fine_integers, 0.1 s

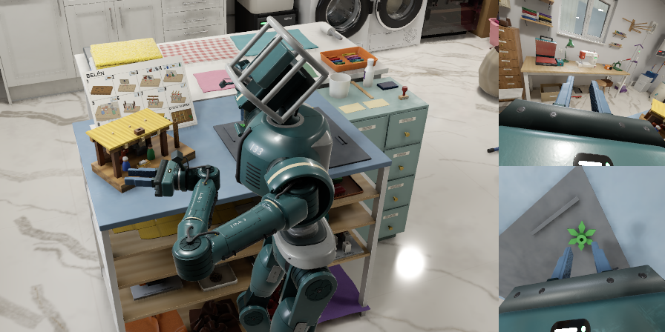R -6 -754 74, -1 0 -100, -19 -98 0, 36. L 455 12 344, 97 -26 0, -26 -97 -1, 30. Base. Camera 412 1327 1225, -17 -82 -55, -98 21 0
-647,-75442,7425,-31257,2984,94,3581,45531,1248,34414,20810,-2864,20934,3049,0,0,0

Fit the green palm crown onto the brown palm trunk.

-757,-75555,7079,-31276,2981,78,3581,45517,1281,34427,20807,-2857,20939,3049,-15,-1,0
